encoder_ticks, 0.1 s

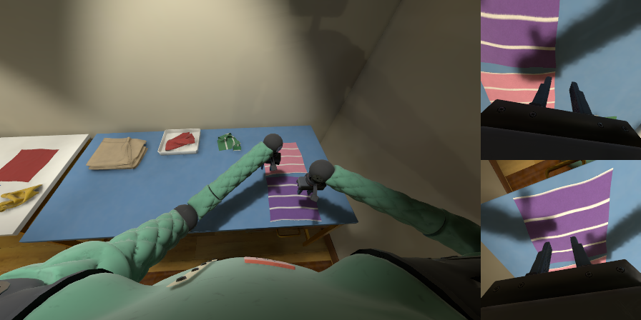R joints 4 62 -35 130 47 -86 55, 478 -347 941, 6 0 -100, 7 100 0, 38. L joints 29 0 -53 94 21 -109 45, 641 -187 935, 6 1 -100, 20 98 2, 36. Torso joints 915. Base. Camera 136 -12 1667, 61 -4 -79, -6 -100 0
2095,2752,1653,3529,2577,1071,2674,38,2382,2050,1448,3115,2290,812,2562,36,915,0,0,2048

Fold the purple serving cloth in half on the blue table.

2066,2750,1638,3533,2558,1083,2686,38,2386,2002,1439,3050,2273,837,2588,36,916,0,0,2048
